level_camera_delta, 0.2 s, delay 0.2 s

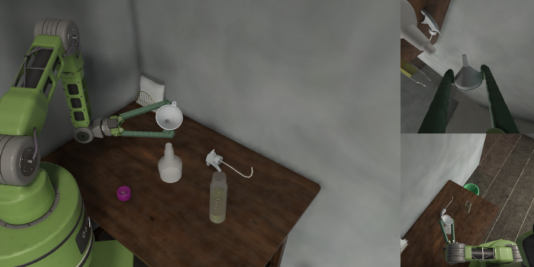R -121 876 1094, 99 -9 10, -13 -59 80, 92. Camera 1170, 0 66 76, 100 0 0

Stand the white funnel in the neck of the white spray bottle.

R499503489469500487496
